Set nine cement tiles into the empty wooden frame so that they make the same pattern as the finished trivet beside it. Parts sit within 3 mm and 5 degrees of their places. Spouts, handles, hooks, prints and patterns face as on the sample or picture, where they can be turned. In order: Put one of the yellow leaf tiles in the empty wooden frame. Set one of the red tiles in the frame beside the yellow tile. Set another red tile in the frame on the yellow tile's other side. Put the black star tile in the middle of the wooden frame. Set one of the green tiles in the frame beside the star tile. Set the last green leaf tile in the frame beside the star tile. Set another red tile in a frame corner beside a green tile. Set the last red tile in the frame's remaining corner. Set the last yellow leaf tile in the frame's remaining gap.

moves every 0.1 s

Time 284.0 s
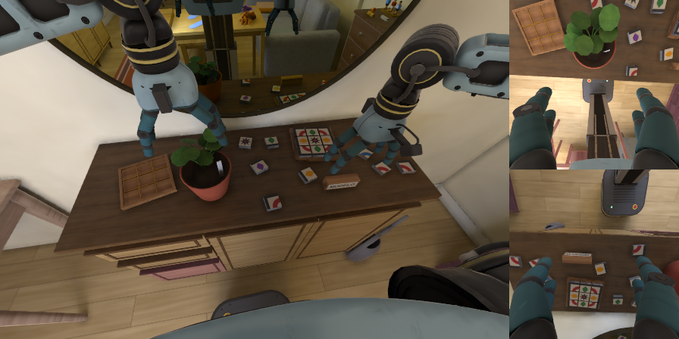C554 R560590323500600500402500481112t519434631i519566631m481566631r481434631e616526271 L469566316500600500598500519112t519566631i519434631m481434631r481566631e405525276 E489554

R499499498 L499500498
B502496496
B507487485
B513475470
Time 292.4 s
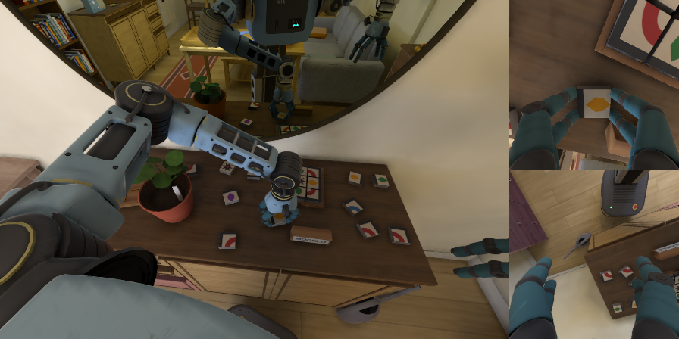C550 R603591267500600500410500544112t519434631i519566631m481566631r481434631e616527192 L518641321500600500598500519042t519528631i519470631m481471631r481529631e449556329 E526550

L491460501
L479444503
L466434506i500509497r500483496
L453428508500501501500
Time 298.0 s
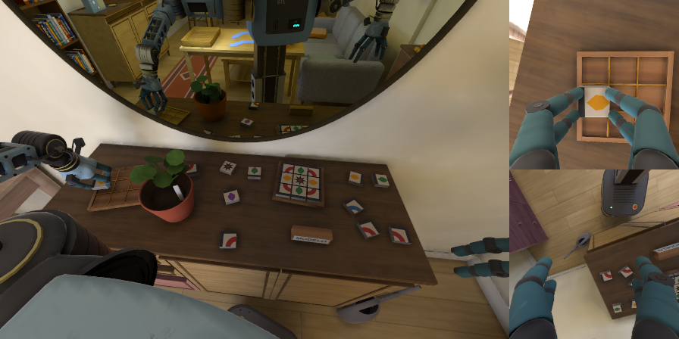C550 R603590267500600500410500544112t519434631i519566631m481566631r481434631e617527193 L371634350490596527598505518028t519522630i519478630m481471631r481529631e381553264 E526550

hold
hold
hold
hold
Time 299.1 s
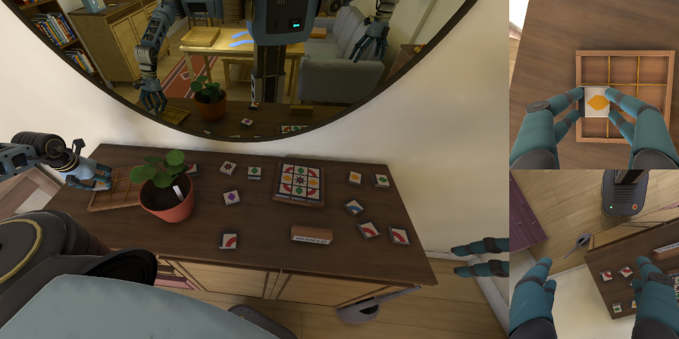C550 R603591267500600500410500544112t519434631i519566631m481566631r481434631e617527192 L371636349492596526598504517028t519522630i519478630m481471631r481529631e381554265 E526550

Re499498500 L500511499e500504504
L500507499
L500504498
L501501498
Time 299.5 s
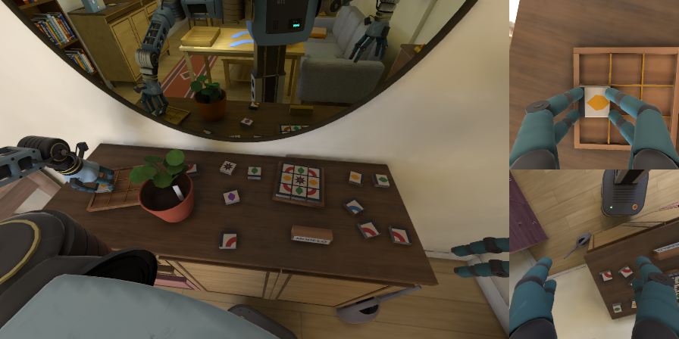C550 R603590267500600500410500544112t519434631i519566631m481566631r481434631e617527192 L371639349492596526598504517028t519522630i519478630m481471631r481529631e382555266 E526550

L502500497500500499500
L501500497498500497500
L499501498497500496500
L499500500497500496500
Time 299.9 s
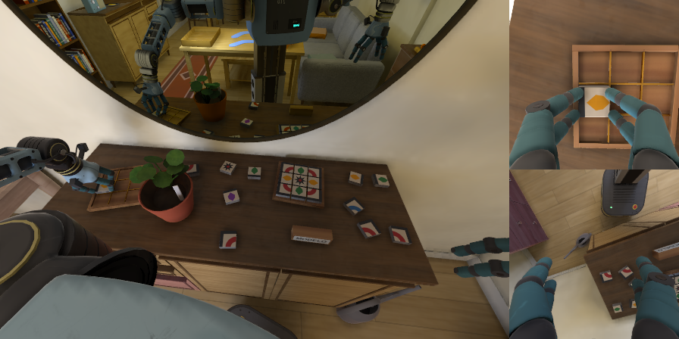C550 R603590267500600500410500544112t519434631i519566631m481566631r481434631e617526192 L371639349494597524598502517028t519522630i519478630m481471631r481529631e381555266 E526550

hold
hold
L500499499
hold
hold
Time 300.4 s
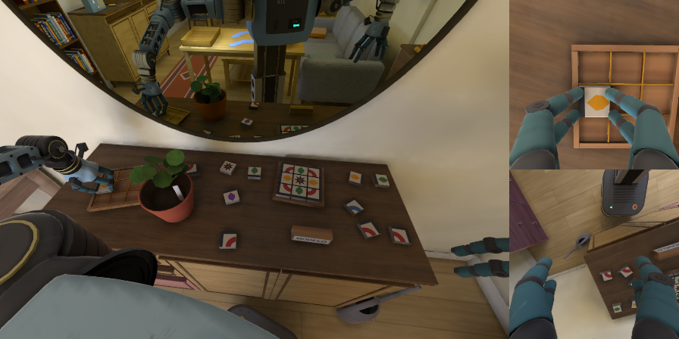C550 R603590267500600500410500544112t519434631i519566631m481566631r481434631e617526192 L371639349496597522598500517028t519522630i519478630m481471631r481529631e382555267 E526550

L501499498t500498499i500505498m500508498r500491498
L501498498t500499500i500499500m500499500r500499500
Lt500502500i500498500m500498500r500502500
Lt500505500i500496500m500496500r500504500
Lt500511501i500490501m500493500r500508500
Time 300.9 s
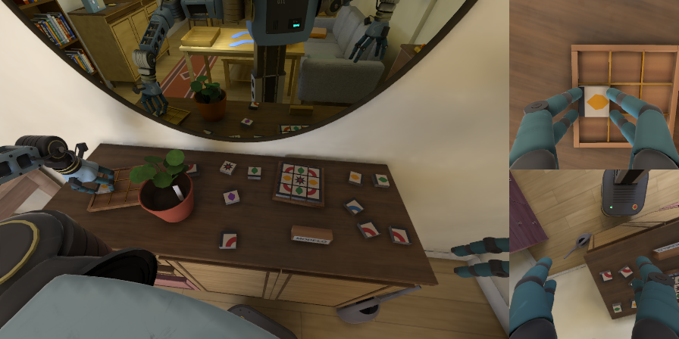C550 R603590267500600500410500544112t519434631i519566631m481566631r481434631e617526192 L371639349496597522598500517034t519526630i519475630m481468631r481532631e382555267 E526550

Lt500510501i500490501
Li500492501m500498500r500502500
Lt500503501
Li500497500
Lt500501500m500501500
L500496499t500506500i500493500m500495500r500505500
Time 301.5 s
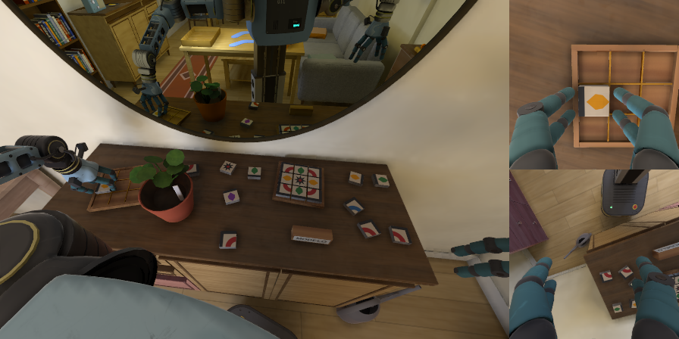C550 R603590267500600500410500544112t519434631i519566631m481566631r481434631e617526192 L371639349496597522598500517053t519534631i519465631m481464631r481536631e382555267 E526550

L500493499i500494500
L501487501498499499500m500496500r500504500
L503481504493497498500
L511478514488490497500
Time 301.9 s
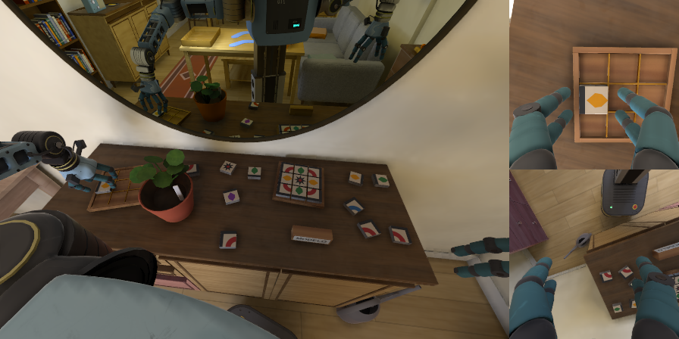C550 R603590267500600500410500544112t519434631i519566631m481566631r481434631e617526192 L371636350497598520598499518064t519540631i519460631m481460631r481540631e382555268 E526550

L522480527485481495500
L537486541485469495500
L552492551488459495500
L565496552492452497500
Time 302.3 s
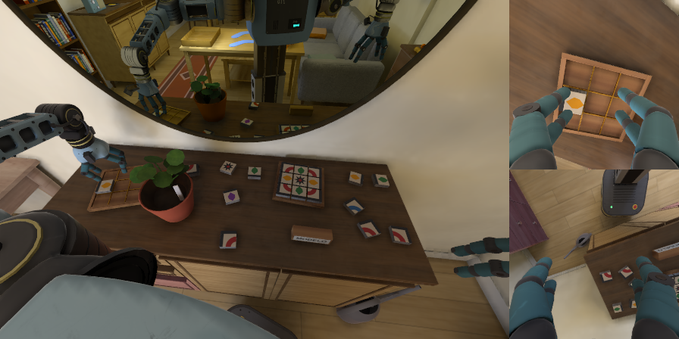C550 R603590267500600500410500544112t519434631i519566631m481566631r481434631e617527192 L381631361500600503589499547064t519540631i519460631m481460631r481540631e386554285 E526550

L576498547496449499500
L583498535499447500500
L588498522500447500500
L590498509501447500500
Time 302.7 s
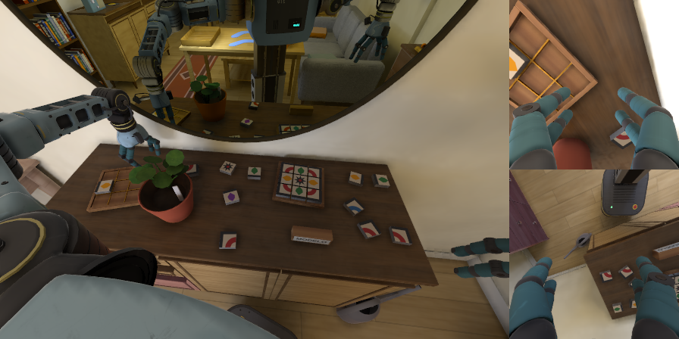C550 R603590267500600500410500544112t519434631i519566631m481566631r481434631e617527192 L406631374500600499548501588064t519540631i519460631m481460631r481540631e394556301 E526550

L590498498501447500500e517499523
L583499490500451500500e515497518
L570500485500457499500e513498515
L552504485500468499500e510499511
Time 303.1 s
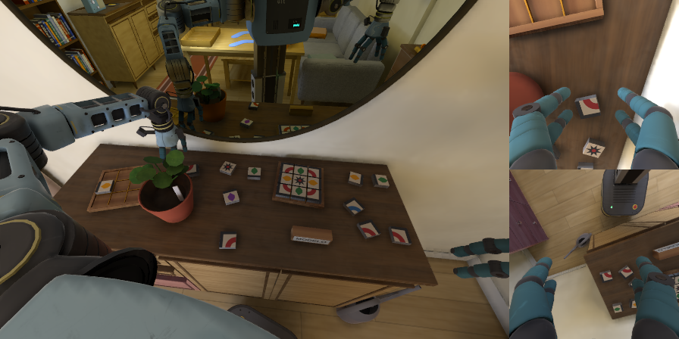C550 R603591267500600500410500544112t519434631i519566631m481566631r481434631e617527192 L434631373499600500495500600064t519540631i519460631m481460631r481540631e399556307 E526550

L532508489500480499500
L516510493500489499500
L506510496
L502508498
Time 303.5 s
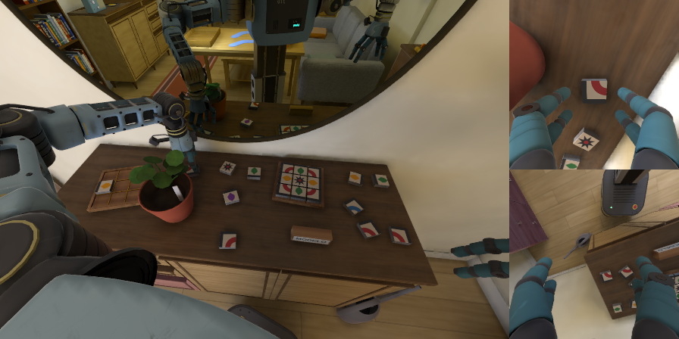C550 R603591267500600500410500544112t519434631i519566631m481566631r481434631e617527192 L442634370500600500477500597064t519540631i519460631m481460631r481540631e401556309 E526550

hold
hold
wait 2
L499499499
hold
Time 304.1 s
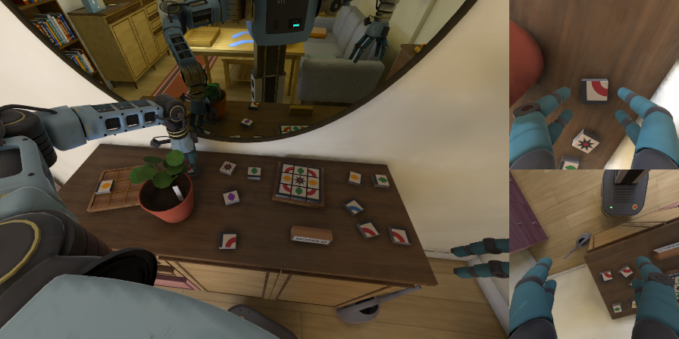C550 R603591267500600500410500544112t519434631i519566631m481566631r481434631e617527192 L442635370500600500476500597064t519540631i519460631m481460631r481540631e401556309 E526550

L498499499
hold
hold
hold
hold
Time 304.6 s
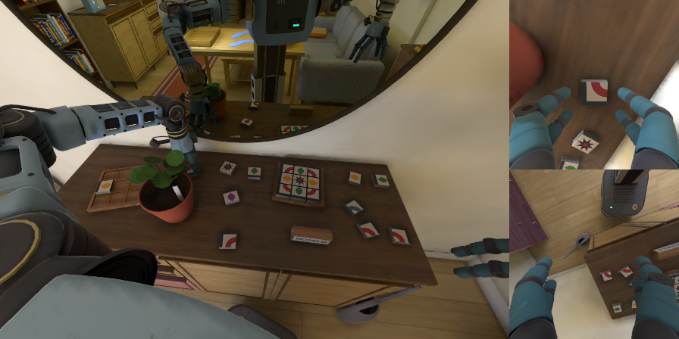C550 R603591267500600500410500544112t519434631i519566631m481566631r481434631e617527192 L442635370500600500476500597064t519540631i519460631m481460631r481540631e401556309 E526550

L499510499t500495500i500505500m500505500r500495500
L499520499
L499525499t500495500i500505500m500505500r500495500
L500522499t500495500i500505500m500505500r500495500
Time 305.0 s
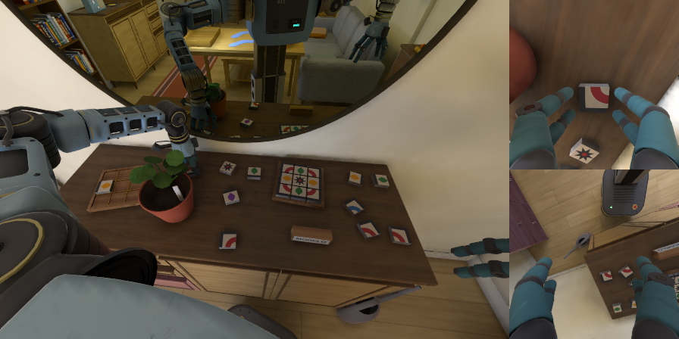C550 R603591267500600500410500544112t519434631i519566631m481566631r481434631e617527192 L442641370500600500476501597054t519535631i519464631m481464631r481535631e402557310 E526550

L500514499t500495500i500505500m500505500r500495500
Lt500495500i500505500m500505500r500495500
Lt500495500i500505500m500505500r500495500
Lt500495500i500505500m500505500r500495500
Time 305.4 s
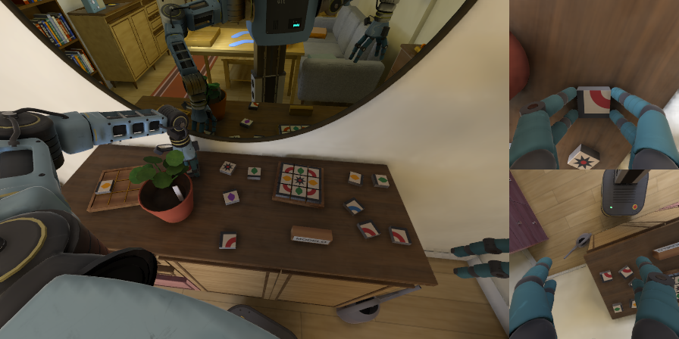C550 R603591267500600500410500544112t519434631i519566631m481566631r481434631e617527192 L442643370500600500476500597044t519529631i519469631m481469631r481530631e403558311 E526550

Lt500500499i500499500m500501500r500499500
Lt500496499i500506499m500507499r500494499
Lt500491498i500513497m500513497r500487497
Lt500488497i500519495m500518495r500482495
Li500518496r500483496
Li500517496
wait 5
L501499499
hold
hold
hold
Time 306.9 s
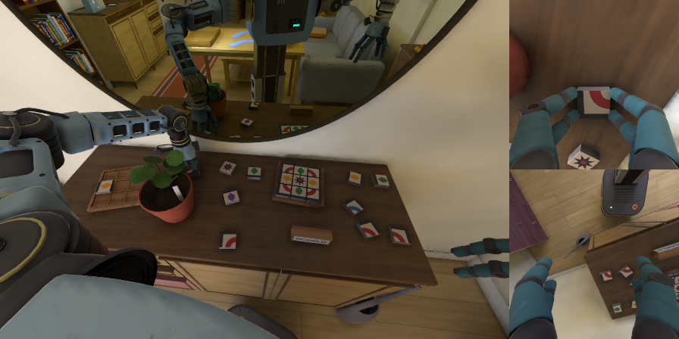C550 R603591267500600500410500544112t519434631i519566631m481566631r481434631e617527192 L442643370500600500476500597042t519528630i519470631m481471631r481529631e403558311 E526550

L499494499
L497487500500501500500
L491476505501506500500
L481467509501513500500
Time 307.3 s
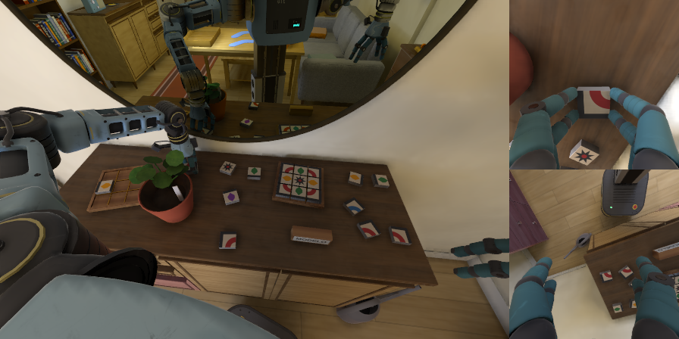C550 R603591267500600500410500544112t519434631i519566631m481566631r481434631e617527192 L440639371500600500480500598042t519528630i519470631m481471631r481529631e402557310 E526550

L463465508502525500500
L445470502502536500500
L434481489503545500500
L429491475503549500500
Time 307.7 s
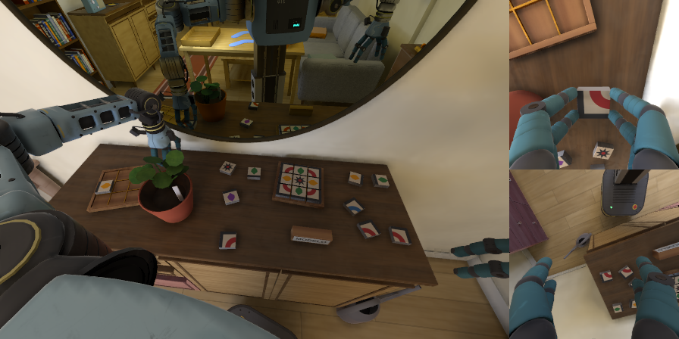C550 R603591267500600500410500544112t519434631i519566631m481566631r481434631e617527191 L423630371501600503520497598042t519528630i519470631m481471631r481529631e395555303 E526550

L429496463503550501500
L431497456504550502500e471499442
L434499453504549502500e476500440
L435501451503548502500e481502442
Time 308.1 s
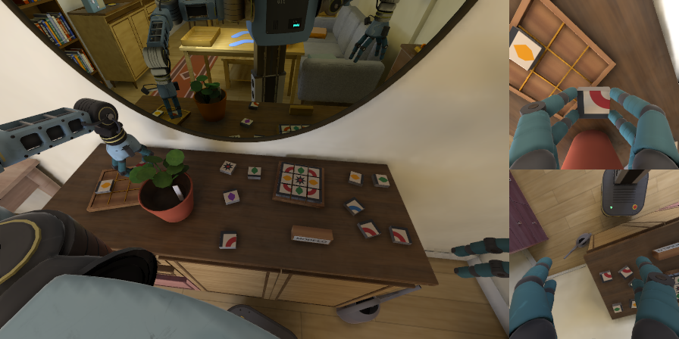C550 R603590267500600500410500544112t519434631i519566631m481566631r481434631e617527192 L401629358502600506569494572042t519528630i519470631m481471631r481529631e385554285 E526550

L436503451503547502500e486501444
L436505452502545503500e491501449
L441506455502540503500
L449506461501533503500
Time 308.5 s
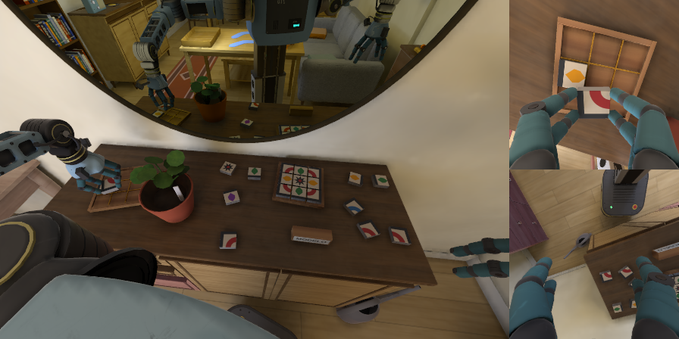C550 R603591267500600500410500544112t519434631i519566631m481566631r481434631e617527192 L380632343503600508595495532042t519528630i519470631m481471631r481529631e382556267 E526550

L464509472501522502500
L479512483500513501500
L491510492
hold
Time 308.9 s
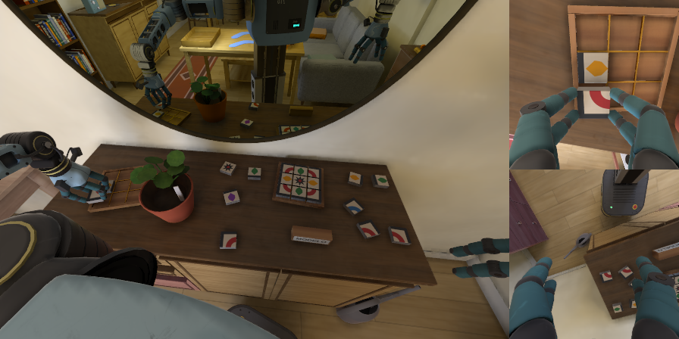C550 R603591267500600500410500544112t519434631i519566631m481566631r481434631e617527192 L373636338503600507599495517042t519528630i519470631m481471631r481529631e381556262 E526550

hold
hold
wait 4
L501505499
L501511498
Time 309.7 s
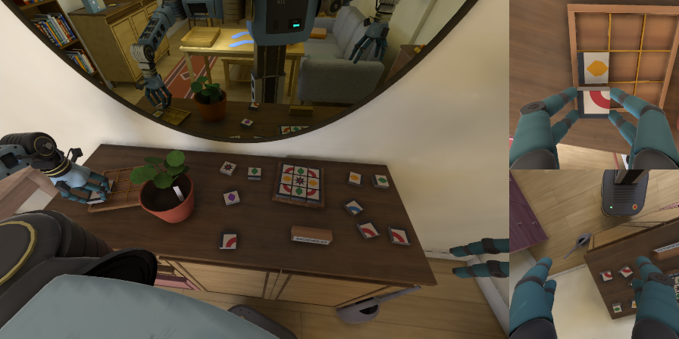C550 R603591267500600500410500544112t519434631i519566631m481566631r481434631e617527192 L373636338503600507599496516042t519528630i519470631m481471631r481529631e381556262 E526550

L500513498
L500511498
L500507499
L500504499
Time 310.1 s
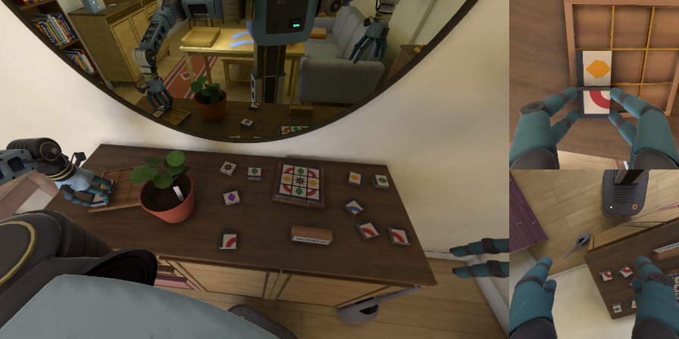C550 R603591267500600500410500544112t519434631i519566631m481566631r481434631e617527192 L373640338503600507599496516042t519528630i519470631m481471631r481529631e381556264 E526550

L500501498
L500500497500500501500
L500500497498500502500
L501501499496500503500
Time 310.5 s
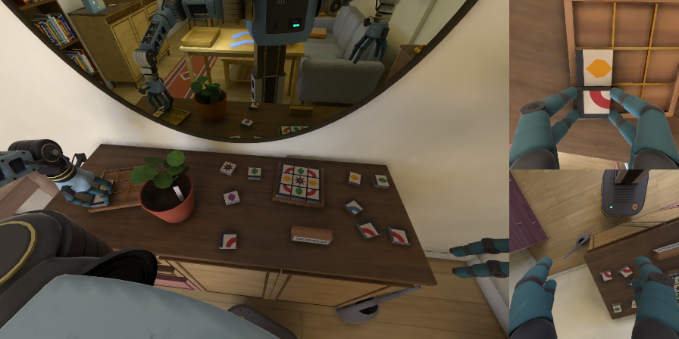C550 R603591267500600500410500544112t519434631i519566631m481566631r481434631e617527192 L373641337502600507599497516042t519528630i519470631m481471631r481529631e381556264 E526550

hold
L501500500498500502500
Le500503500
hold
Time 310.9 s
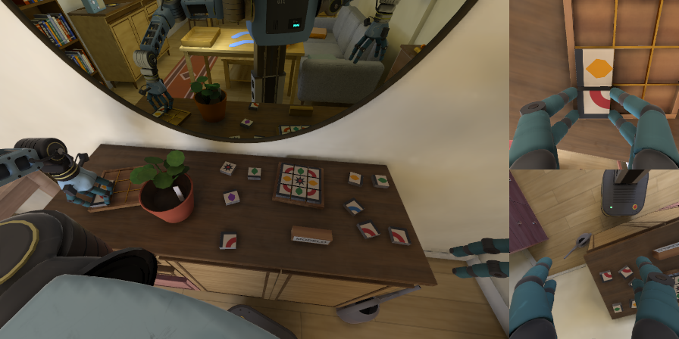C550 R603591267500600500410500544112t519434631i519566631m481566631r481434631e617527192 L373641337500600503599500516042t519528630i519470631m481471631r481529631e381555266 E526550

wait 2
L500499498t500495499i500509498m500509498r500492498
Lt500501500i500501500m500500499r500501500
L500498498t500502500i500498500m500498500r500502500
Lt500504500i500496500m500496500r500504500
